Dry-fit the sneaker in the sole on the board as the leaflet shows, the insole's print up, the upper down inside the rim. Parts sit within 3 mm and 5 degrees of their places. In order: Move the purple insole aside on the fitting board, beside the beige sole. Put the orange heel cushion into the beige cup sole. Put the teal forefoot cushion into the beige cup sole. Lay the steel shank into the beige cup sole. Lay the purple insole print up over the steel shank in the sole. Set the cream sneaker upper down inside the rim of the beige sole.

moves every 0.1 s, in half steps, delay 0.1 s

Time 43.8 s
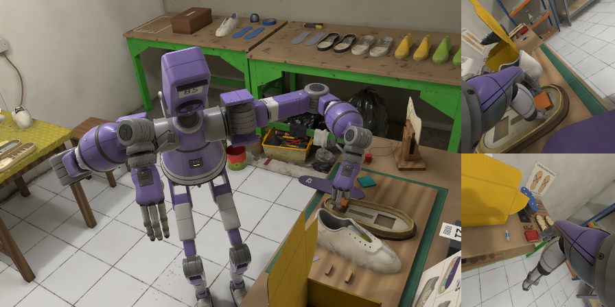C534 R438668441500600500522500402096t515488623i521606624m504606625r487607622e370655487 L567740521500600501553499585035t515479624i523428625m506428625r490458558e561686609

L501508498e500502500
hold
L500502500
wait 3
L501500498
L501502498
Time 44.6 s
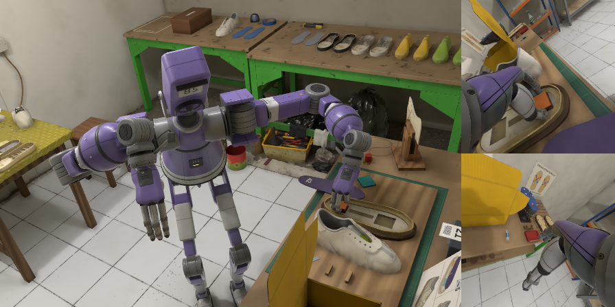C534 R438668441500600500522500402096t515488623i521606624m504606625r487607622e370655488 L567741520500600500553500585035t515479624i523428625m506428625r490458558e561686609

L500506500
hold
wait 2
Lt500497500i500502500m500501500
L500498500t500501500i500501500m500501500
L500496500i500499500m500499500
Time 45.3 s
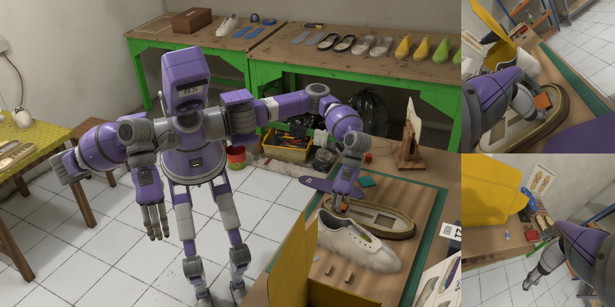C534 R438668441500600500522500402096t515488623i521606624m504606625r487607622e370655488 L567742520500600500553500585037t515479624i524428626m506428625r490458558e561686609

L500494500t500501500i500498500m500498500
L502482501t500501500i500497500m500497500
L507470506500496500500t500503500i500497500m500497500
L523474523500486500500i500496500m500497500r500500501
L539484544500474500500r500501505
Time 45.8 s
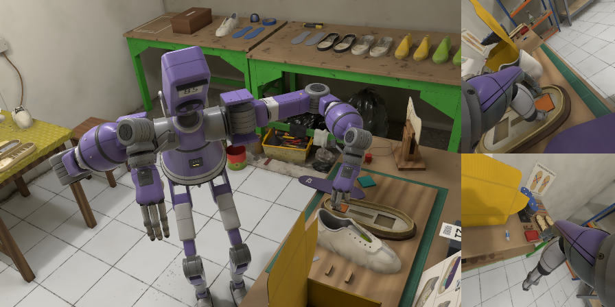C534 R438668441500600500522500402096t515488623i521606624m504606625r487607622e370655488 L569737522500600500549500587044t515483624i524424626m506424625r490458558e560686611

L562494567500458500500i500499500r500501505
L576498584500450500500r500501505e458512567
L584500592500444500500r500501504e454514566
L584500592500444500500
L576500584501450498500
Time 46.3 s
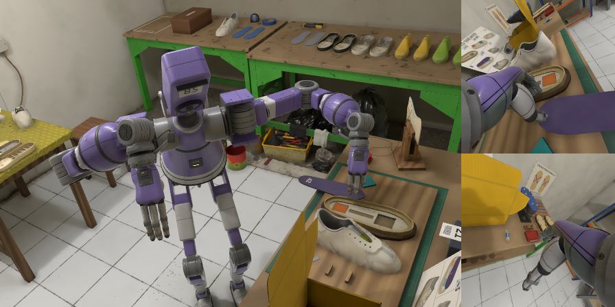C534 R438668441500600500522500402096t515488623i521606624m504606625r487607622e370655487 L588736543499600500507500600046t515483624i524423626m506423625r490460565e550688627

L569502573501456498500r500500501
L547512553502468501500
L525518528502482501500
L512518510501492498500
L504510501
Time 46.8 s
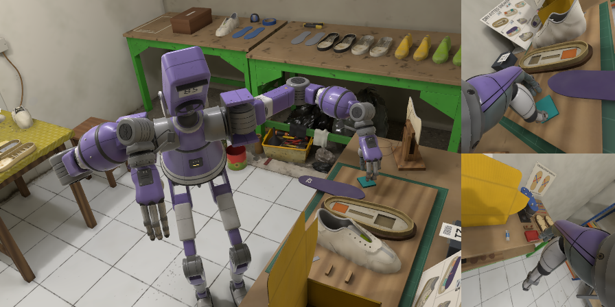C534 R438668441500600500522500402096t515488623i521606624m504606625r487607622e370655487 L598738555500600500483500598046t515483624i524423626m506423625r490460566e546687632

hold
hold
L498506499t500503500i500498500m500497500
L498512499t500508500i500492500m500492500
L500520500t500509500i500491500m500491500
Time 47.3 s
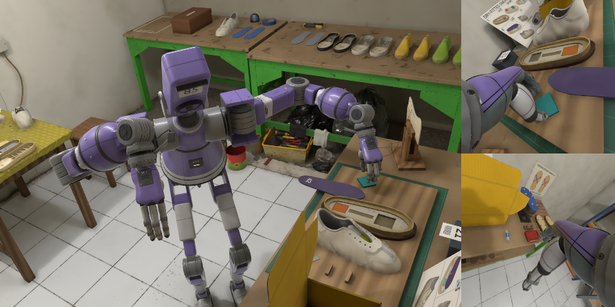C534 R438668441500600500522500402096t515488623i521606624m504606625r487607622e370655488 L598740555500600500482500598052t515486624i524420626m506420625r490460566e546688632

L500526500m500494500
L500526500
L500520500
L500512500
hold
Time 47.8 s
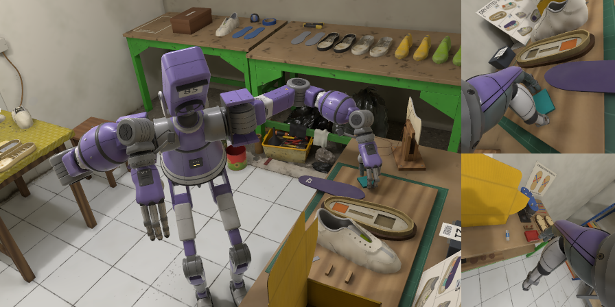C534 R438668441500600500522500402096t515488623i521606624m504606625r487607622e370655487 L598746555500600500482500598064t515493624i524414626m506414625r490460566e546689631

L500504500e501508498
hold
hold
Lt500496500i500502500m500503500
Lt500494500i500504500m500505500
hold
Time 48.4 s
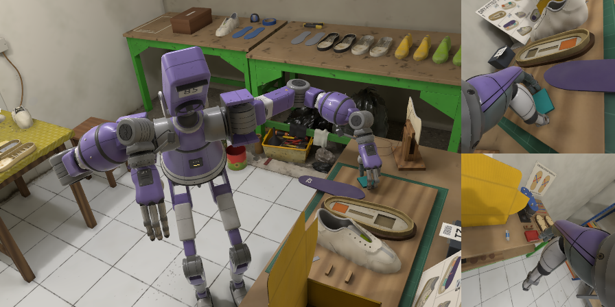C534 R438668441500600500522500402096t515488623i521606624m504606625r487607622e370655488 L598746554500600500482500598058t515489624i524415626m506417625r490460566e546690631

Lt500495500i500504500m500505500
Lt500496500i500504500m500505500
Lt500501500i500504500m500500501
Li500505500m500499500
Lt501500500i500500499m500501500
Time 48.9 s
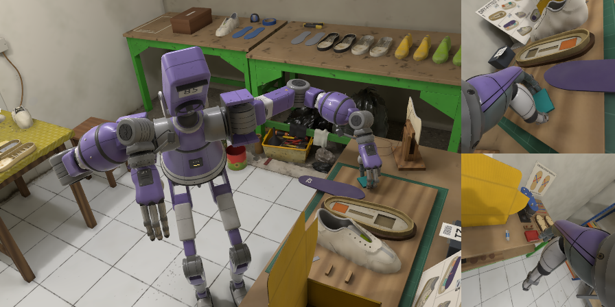C534 R438668441500600500522500402096t515488623i521606624m504606625r487607622e370655487 L598746555500600500482500598055t515489624i524420626m506419625r490460566e546690631

Lt501494500i500501500m500503500r500500499
Lt501491499m500504499r500500497
Li500503500
Li500505499m500505499r500500497
Li499506499r500500497
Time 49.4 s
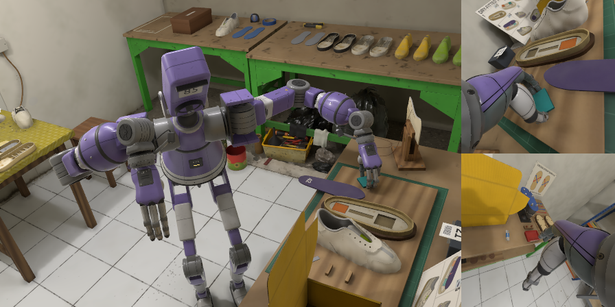C534 R438668441500600500522500402096t515488623i521606624m504606625r487607622e370655487 L598746555500600500482500598051t515486624i524419625m506419625r490460563e546690631

Lt500494500r500500497
Li500504500r500500497
L499500502
L500490500r500499498
L499478496500498500500
